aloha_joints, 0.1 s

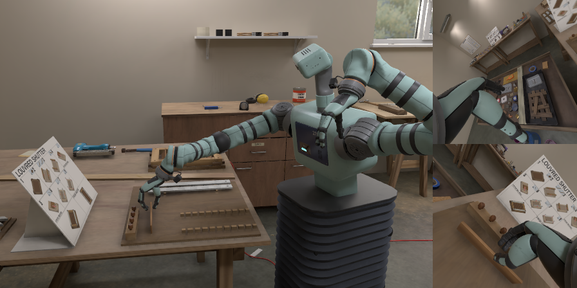R joints 77 25 -47 58 57 -88 81, 706 -111 866, 0 0 -100, 98 -21 0, 14, tips 12 26 104, 20 53 105, 5 52 105. L joints 149 117 -88 127 146 -131 104, 342 375 1200, 0 0 -100, -94 -34 1, 81, tips 13 10 103, 18 -89 104, 3 -90 105. Torso joints 199. Base. Camera 939 1082 1441, -36 -89 -28, -93 38 0
[2.592, 2.043, -1.533, 2.222, 2.551, -2.285, 1.823, 1.00, 0.013, 0.010, 0.103, 0.018, -0.089, 0.104, 0.003, -0.090, 0.105, 1.342, 0.432, -0.814, 1.007, 0.996, -1.541, 1.411, 0.17, 0.012, 0.026, 0.104, 0.020, 0.053, 0.105, 0.005, 0.052, 0.105, 0.199, 0.000, 0.000, 0.000]

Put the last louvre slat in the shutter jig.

[2.592, 2.043, -1.533, 2.221, 2.551, -2.285, 1.823, 1.00, 0.013, 0.010, 0.103, 0.018, -0.089, 0.104, 0.003, -0.090, 0.105, 1.327, 0.423, -0.823, 0.989, 0.974, -1.505, 1.402, 0.13, 0.013, 0.029, 0.103, 0.020, 0.052, 0.105, 0.005, 0.050, 0.104, 0.199, 0.000, 0.000, 0.000]
